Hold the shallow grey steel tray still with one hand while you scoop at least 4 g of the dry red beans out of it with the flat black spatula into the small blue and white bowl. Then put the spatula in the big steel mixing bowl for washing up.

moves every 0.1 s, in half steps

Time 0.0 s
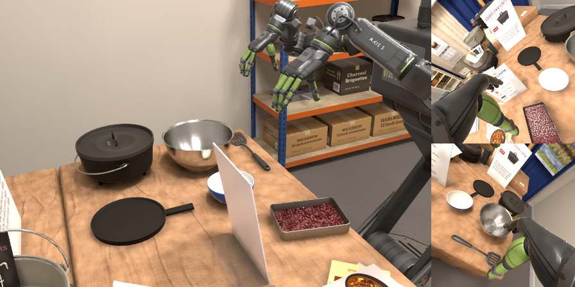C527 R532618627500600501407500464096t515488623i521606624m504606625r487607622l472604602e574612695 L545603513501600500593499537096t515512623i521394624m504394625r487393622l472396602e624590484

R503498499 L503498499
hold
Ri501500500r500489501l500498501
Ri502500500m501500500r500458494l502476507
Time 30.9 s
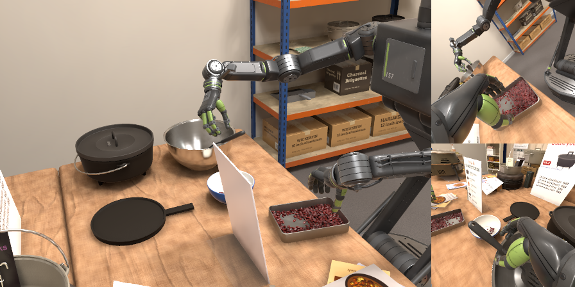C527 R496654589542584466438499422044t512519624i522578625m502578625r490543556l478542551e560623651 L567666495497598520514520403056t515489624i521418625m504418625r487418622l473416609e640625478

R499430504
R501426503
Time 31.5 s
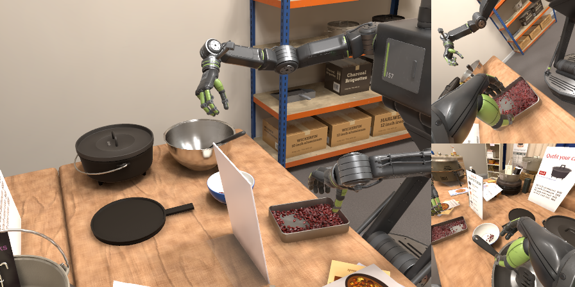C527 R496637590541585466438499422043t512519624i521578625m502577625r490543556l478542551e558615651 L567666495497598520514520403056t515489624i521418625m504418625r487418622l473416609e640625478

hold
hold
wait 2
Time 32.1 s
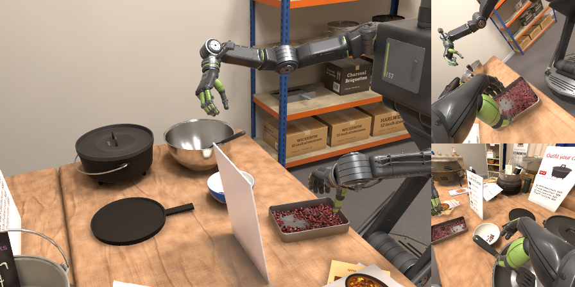C527 R496637589542584466438499422043t512519624i521578625m502577625r490543556l478542551e558615651 L567666495497598520514520403056t515489624i521418625m504418625r487418622l473416609e640625478

hold
R504498501
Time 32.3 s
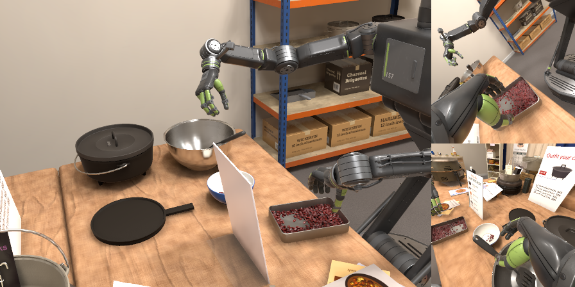C527 R496637589542584466438499422043t512519624i521578625m502577625r490543556l478542551e558615651 L567666495497598520514520403056t515489624i521418625m504418625r487418622l473416609e640625478

hold
hold
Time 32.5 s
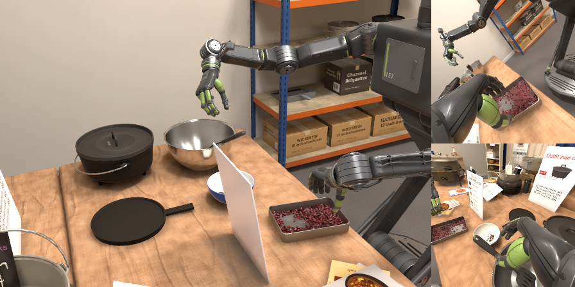C527 R496637589542584466438499422043t512519624i521578625m502577625r490543556l478542551e558615651 L567666495497598520514520403056t515489624i521418625m504418625r487418622l473416609e640625478

hold
hold
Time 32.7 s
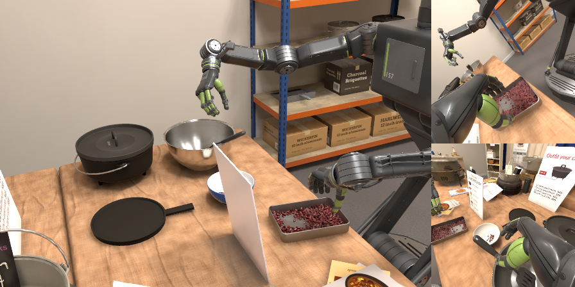C527 R496637589542584466438499422043t512519624i521578625m502577625r490543556l478542551e558615651 L567666495497598520514520403056t515489624i521418625m504418625r487418622l473416609e640625478

hold
hold
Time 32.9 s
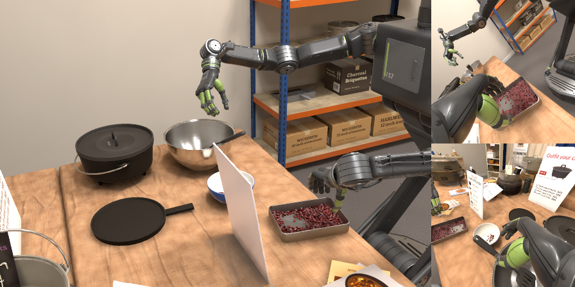C527 R496637589542584466438499422043t512519624i521578625m502577625r490543556l478542551e558615651 L567666495497598520514520403056t515489624i521418625m504418625r487418622l473416609e640625478

done
